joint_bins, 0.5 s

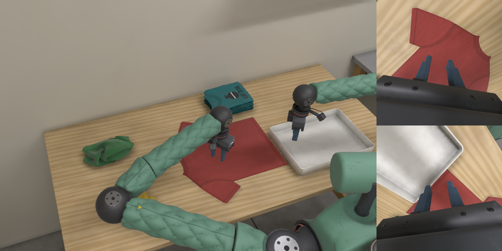R joints 114 45 -97 128 110 -88 26, 565 -112 160, 0 0 -100, -82 58 0, 34. L joints 106 58 -90 128 104 -96 16, 583 231 144, 0 0 -100, 82 58 1, 34. Torso joints 464. Base. Camera -450 739 1389, 68 -25 -68, -35 -94 -1

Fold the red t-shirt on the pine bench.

118 112 131 123 121 131 71 79 118 136 131 153 122 134 78 79 127 128 128 128
